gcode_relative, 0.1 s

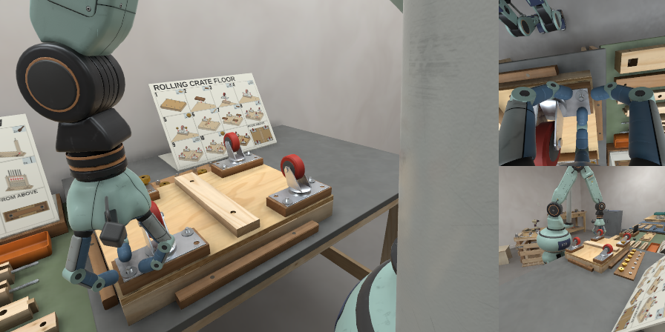R 267 257 80, 0 0 -100, 61 79 0, 31, tips 0 -24 133, 20 12 132, -20 12 133. Base. Camera -81 286 352, 76 -53 -39, -59 -81 -5

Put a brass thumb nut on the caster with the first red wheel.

G91 G1 X0.1 Y0.1 Z1.1 A0.0 B0.0 C0.0 S30.8
M100 (thumb) 0.0 -0.1 -1.0
